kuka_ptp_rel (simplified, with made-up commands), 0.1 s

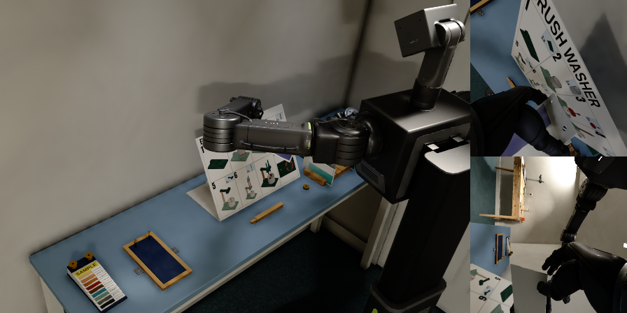R joints 40 37 -67 113 -63 25 64, 402 80 284, 47 75 -46, -61 65 45, 19, tips 13 24 104, 20 55 105, 5 55 105, -9 34 55, -18 33 50. L joints 86 58 -103 108 -92 47 -16, 526 160 257, 42 -81 -42, 16 -39 91, 73, tips 12 5 104, 20 -83 105, 6 -80 105, -8 -34 49, -18 -34 44. Torso joints 861. Base. Camera -639 964 1157, 69 -43 -58, -48 -88 8

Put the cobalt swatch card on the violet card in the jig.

R: PTP_REL {A1 -0.12, A2 3.31, A3 0.49, A4 2.29, A5 0.31, A6 0.05, A7 0.56}
R: GRIP(18.5)
L: PTP_REL {A1 -0.04, A2 0.59, A3 -0.12, A4 0.10, A5 0.39, A6 0.56, A7 -0.61}
L: GRIP(58.7)
